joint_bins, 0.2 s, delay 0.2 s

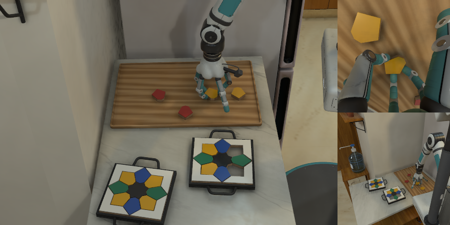R joints 1 36 118 0 26 -16, 511 -11 24, 0 0 -100, 97 25 0, 40, tips 0 -28 147, 111 -36 130, 17 23 146, -17 22 147, -109 -35 133. Torso joints 675. Base. Camera 347 1320 1138, 17 -72 -67, -98 -20 -4

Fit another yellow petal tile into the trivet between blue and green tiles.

124 118 132 128 134 143 40 128 128 128 125 129 130 128 128 128 128 128 128 129 129 129 128 128 128 128
